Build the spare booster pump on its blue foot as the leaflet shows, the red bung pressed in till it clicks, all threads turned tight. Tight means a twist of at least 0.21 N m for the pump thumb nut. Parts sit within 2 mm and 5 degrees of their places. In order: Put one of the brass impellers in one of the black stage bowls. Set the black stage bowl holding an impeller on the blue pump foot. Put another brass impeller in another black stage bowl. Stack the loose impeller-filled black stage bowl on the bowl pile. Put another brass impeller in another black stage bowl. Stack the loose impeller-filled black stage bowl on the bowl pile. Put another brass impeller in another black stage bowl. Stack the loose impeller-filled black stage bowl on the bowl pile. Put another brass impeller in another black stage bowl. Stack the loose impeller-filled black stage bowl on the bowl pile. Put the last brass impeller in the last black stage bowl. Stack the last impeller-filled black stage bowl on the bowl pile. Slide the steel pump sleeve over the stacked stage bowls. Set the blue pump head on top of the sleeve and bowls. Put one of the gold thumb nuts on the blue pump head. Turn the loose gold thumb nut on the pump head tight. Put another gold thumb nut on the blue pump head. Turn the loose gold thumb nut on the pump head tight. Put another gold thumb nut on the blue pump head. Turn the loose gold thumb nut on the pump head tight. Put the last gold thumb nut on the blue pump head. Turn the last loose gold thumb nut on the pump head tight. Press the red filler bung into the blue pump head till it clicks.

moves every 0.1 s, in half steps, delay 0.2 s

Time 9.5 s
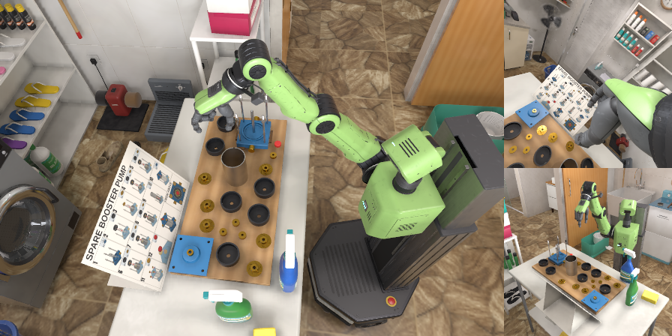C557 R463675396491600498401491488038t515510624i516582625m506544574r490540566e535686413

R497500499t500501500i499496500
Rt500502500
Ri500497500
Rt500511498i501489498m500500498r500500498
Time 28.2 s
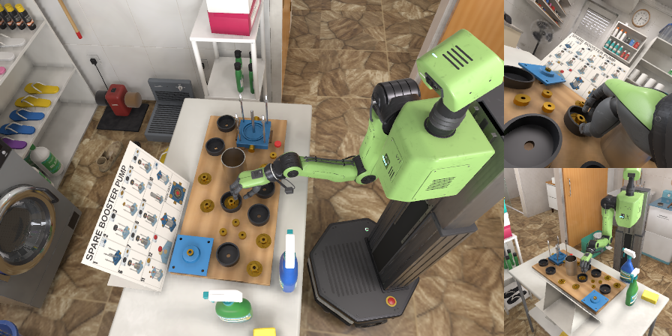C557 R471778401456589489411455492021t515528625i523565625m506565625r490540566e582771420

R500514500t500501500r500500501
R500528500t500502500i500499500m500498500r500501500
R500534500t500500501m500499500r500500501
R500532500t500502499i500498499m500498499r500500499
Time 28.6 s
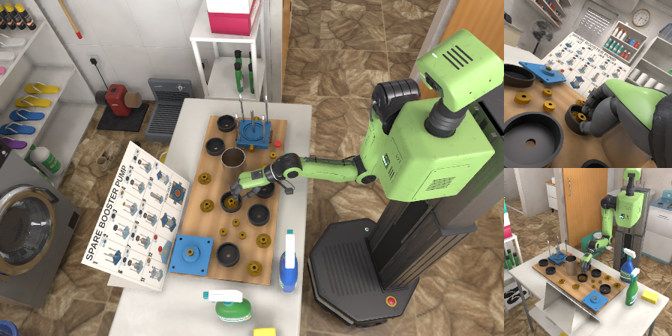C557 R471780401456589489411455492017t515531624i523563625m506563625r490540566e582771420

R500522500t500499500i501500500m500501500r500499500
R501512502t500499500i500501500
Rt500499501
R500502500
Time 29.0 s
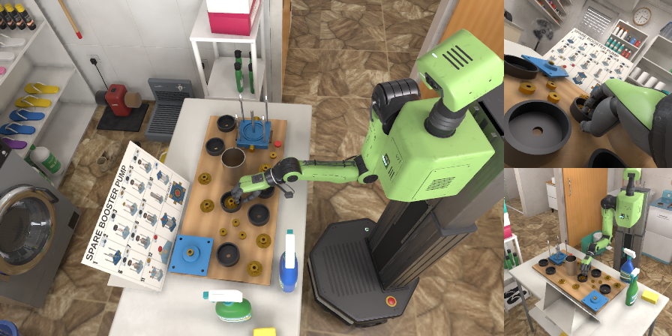C557 R471786401456589489411455492015t515532624i524561625m506562625r490540566e584771420

Rt500503500i500497500m500497500
Rt500506500i500496500m500495500
Rt500506500i500496500
Ri500495500m500496500
Rt500504499i500498500m500499500r500501500
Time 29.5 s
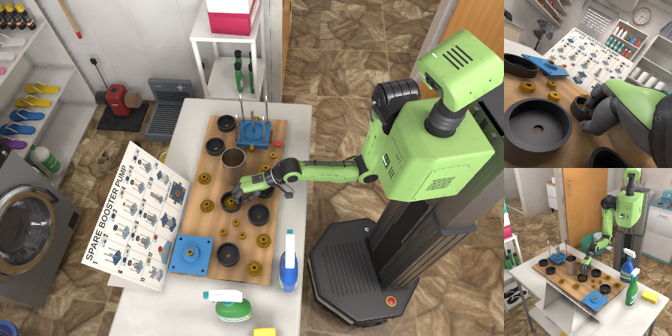C557 R471787401456589489411455492012t515533625i524560625m506560625r490540566e584771420

Rt501507497i499497499m500497498r500501498
Rt501508497r500500497
Rt501511497i499495498m499495498r500500497
Rt501510497r500500497
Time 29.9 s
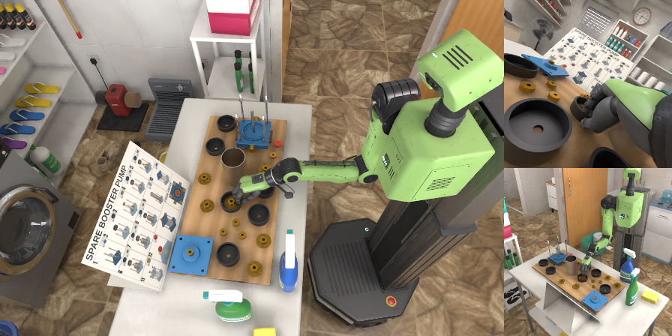C557 R471787401456589489411455492006t515537624i524557625m507557625r490540566e584771420

Rr500500497
Rm500495498r500500497
R500496500i499494499m500494498r500500497
R497484499t501510496i499494498r500501497
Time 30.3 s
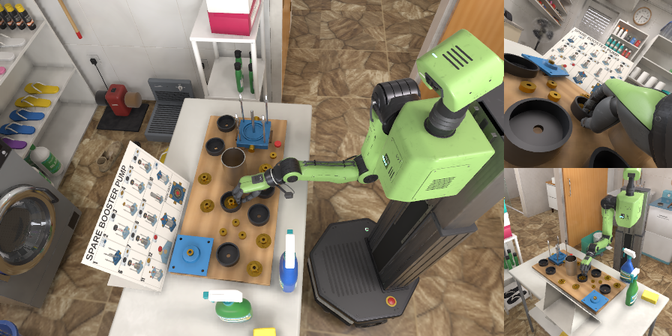C557 R471787401456589489411455492004t515538624i523557625m506557625r490540561e584771420

R493468499t501511496r500501497
R488444499499500503500
R488424499
R492408502r500501499
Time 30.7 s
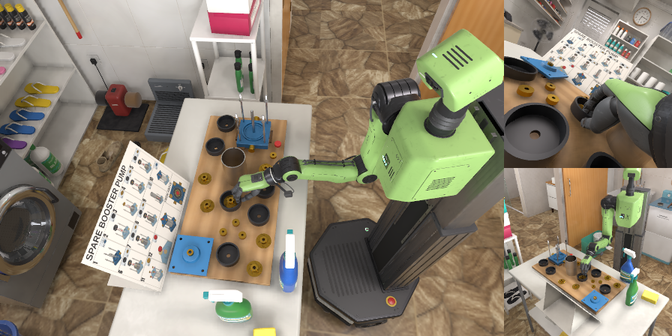C557 R470783401456589489411455492003t515538624i523556625m506556625r490541558e583771420

R495398507
R497396520500504500500
R499400534500508500500
R500408549500512500500
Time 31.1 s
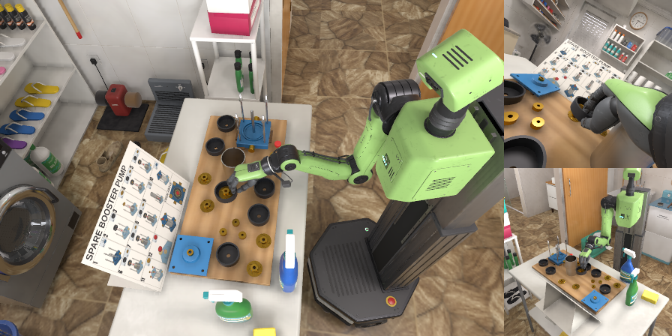C557 R468765401455589489412454493003t515538624i523556625m506556625r490542556e574770419

R499414561500516500500
R499422572500522500500
R498432580500524500500
R499446577501524502500
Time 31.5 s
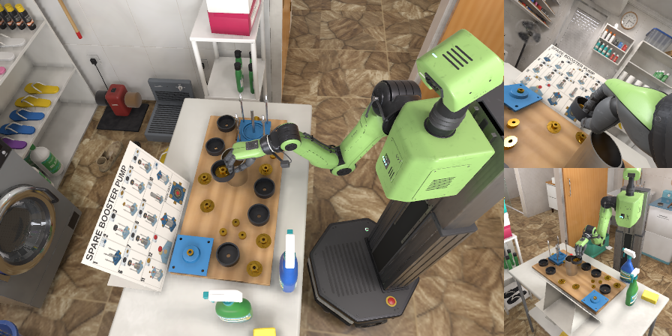C557 R468745411454589493411454500003t515538624i523556625m506556625r490542556e560767429

R501456569501522502500
R502466553502518499500
R502476535502512499500t500511496m500495497r500501499
R500488518500506500500
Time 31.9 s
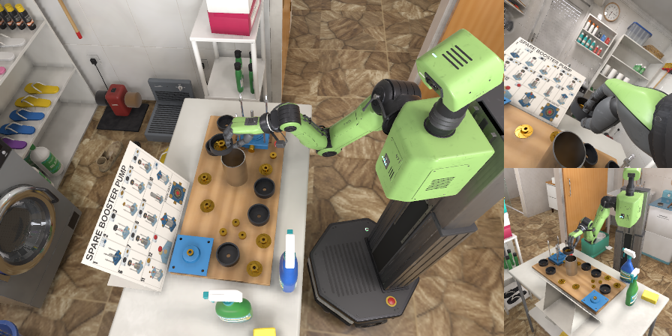C557 R468732428453588502413454517003t515538624i523556625m506556625r490542556e549759447

hold
hold
R501498502
R501498502501500502500
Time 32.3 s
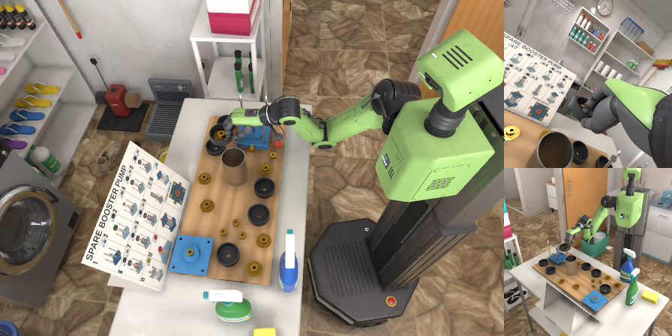C557 R468730432454589504414454521003t515538624i523556625m507556625r490543555e548757449

B500500492
R501500502500500500500 B500500476
B500500458
B500500445
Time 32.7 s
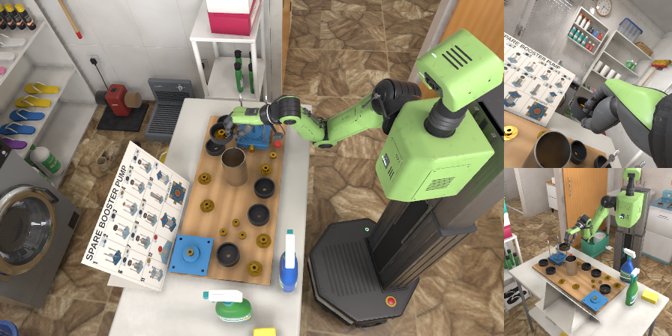C557 R468730434453588505414453522003t515538624i523556625m507556625r490543555e549757450

R504498503 B500500437
B500500435
R502498499500500500500 B500500440
B500500451
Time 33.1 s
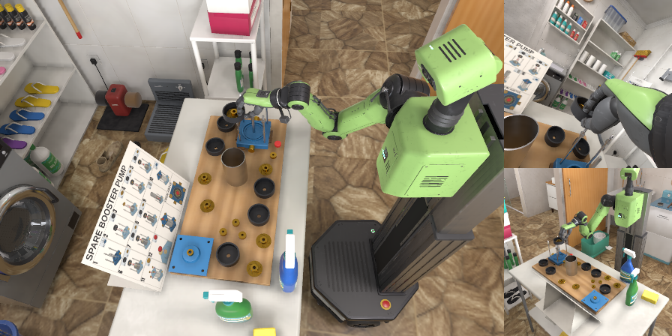C557 R481730461455588514420454538003t515538624i523556625m507556625r490543555e564757461

B500500467
B500500485
R496500497
hold
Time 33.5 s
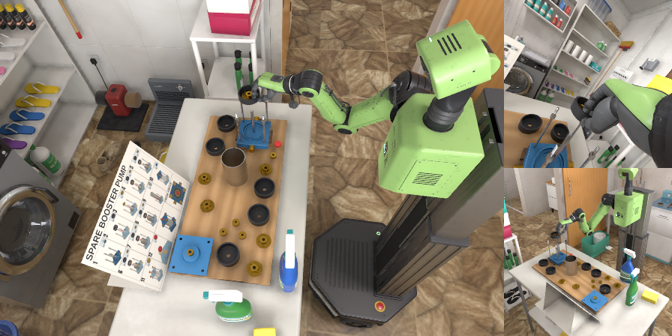C557 R490730474457588519425454547003t515538624i523556625m507556625r490543555e571757465

hold
hold
hold
hold
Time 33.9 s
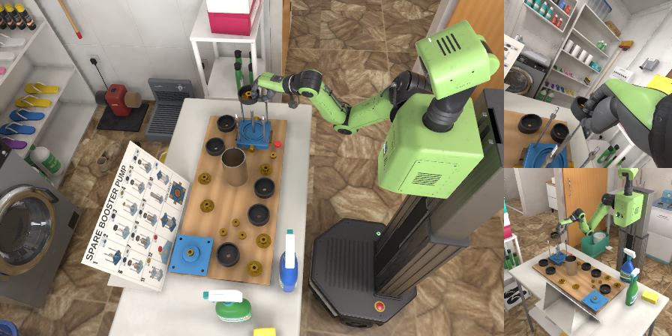C557 R489730473457589518424454547003t515538624i523556625m507556625r490543555e572757465

hold
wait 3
R500510500
R500524500500498500500
R503538501
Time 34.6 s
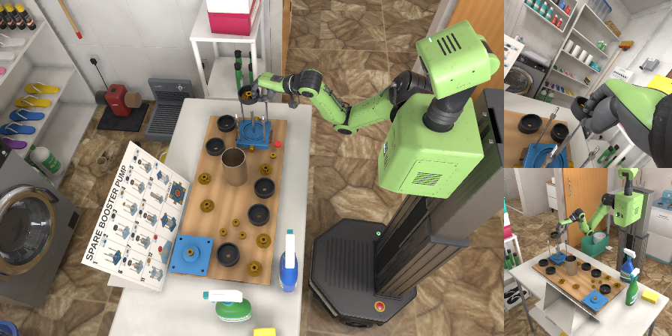C557 R489730473457588518424454546003t515538624i523556625m507556625r490543555e572757465

R505546502501496502500t500510497
R505546502
R505536502500498500500
R504522500500498500500
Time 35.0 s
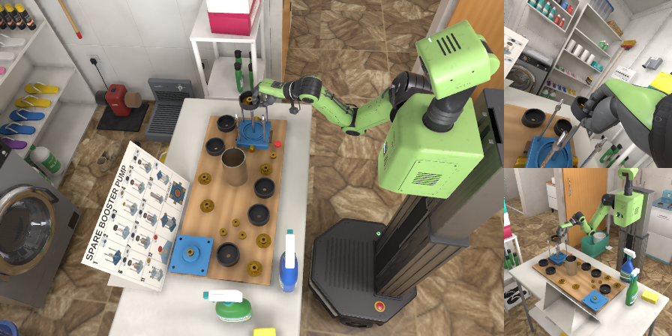C557 R490740474457588517424454545003t515538624i523556625m507556625r490543555e582760465

R502512499
hold
hold
hold
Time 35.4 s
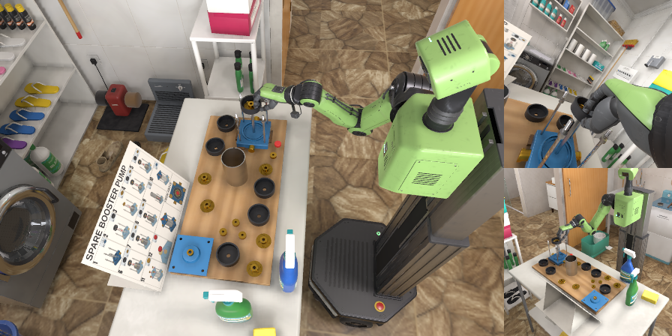C557 R491743474457588517423454544003t515538624i523556625m507556625r490543555e585761465

hold
hold
R503508496502498499500
R504516496
R503518496502498499500
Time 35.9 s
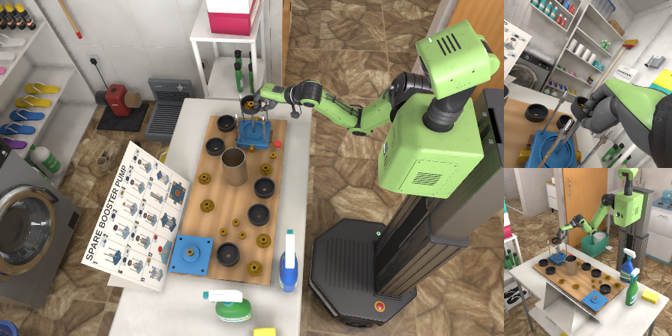C557 R491744474457589517423454543003t515538624i523556625m507556625r490543555e586761465

R502516499502498499500
R502516499500498500500
R502514499
R500510500
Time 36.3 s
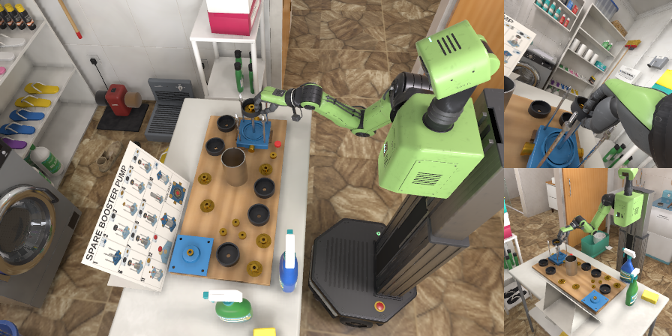C557 R491747473457589517422454542003t515538624i523556625m507556625r490543555e588762465

R500508500
hold
hold
hold
